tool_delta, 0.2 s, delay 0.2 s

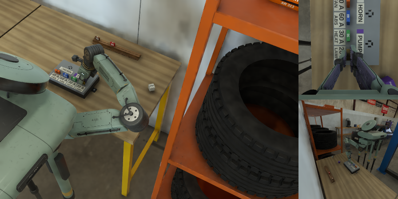R -231 1154 971, -31 94 15, 44 0 90, 8. Base. Camera 1234, 7 80 60, 100 -9 0

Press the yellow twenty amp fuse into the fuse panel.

R494500517500500500492 B500500500
